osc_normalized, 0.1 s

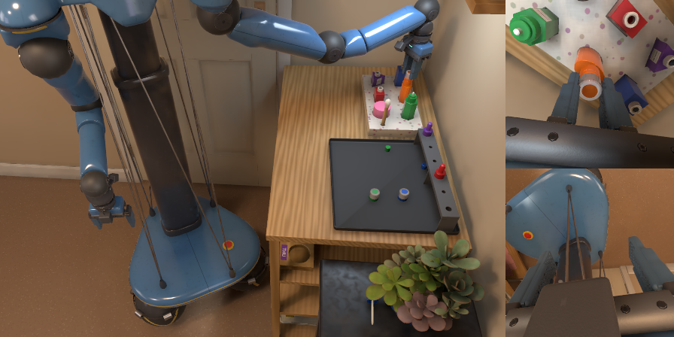R 148 -225 727, -14 2 -99, -35 -94 3, 94. L 160 847 968, 0 0 -100, -100 2 0, 27. Base. Camera 1098 -107 1821, -65 25 -72, 40 91 -5

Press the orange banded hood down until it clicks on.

[0.000, 0.000, 0.000, 0.000, 0.000, 0.000, -1.00, 0.000, 0.000, 0.000, 0.000, 0.000, 0.000, 0.10, 0.000, 0.000, 0.000]
